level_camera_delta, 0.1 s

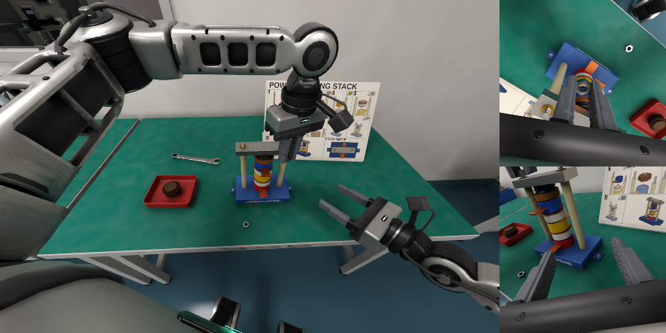R 214 360 241, -60 17 78, 79 0 61, 68. L 90 266 293, 0 100 0, -92 0 -40, 16. Base. Head 17 46. Camera 490, 0 72 70, 100 0 0

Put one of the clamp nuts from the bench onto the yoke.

R500500500 L508481548500474500484 B500500500 E499499
